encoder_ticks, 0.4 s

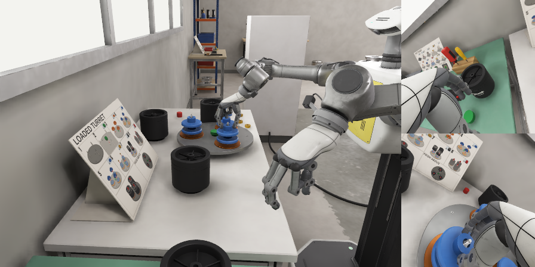R joints 75 51 -57 110 -126 94 -102, 605 -113 133, 1 0 -100, 99 -16 1, 35, tips 14 24 134, 26 75 136, 6 74 136, -11 47 60. L joints 43 118 -46 129 73 -60 75, 502 550 234, 0 0 -100, -84 -54 0, 71, tips 12 -8 134, 26 -94 135, 7 -94 136, -11 -44 71. Torso joints 673. Base. Camera 651 1054 568, 6 -92 -38, -100 -6 0
2900,2627,1398,3305,613,3116,889,35,14,24,134,26,75,136,6,74,136,-11,47,60,2534,3392,1529,3511,2876,1362,2906,71,12,-8,134,26,-94,135,7,-94,136,-11,-44,71,673,0,0,2048

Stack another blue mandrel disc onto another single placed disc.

2935,2648,1420,3298,658,3141,875,41,13,19,134,26,81,135,6,78,135,-11,47,60,2534,3393,1529,3512,2876,1362,2907,71,11,-8,134,26,-95,135,7,-94,135,-11,-44,70,673,0,0,2048
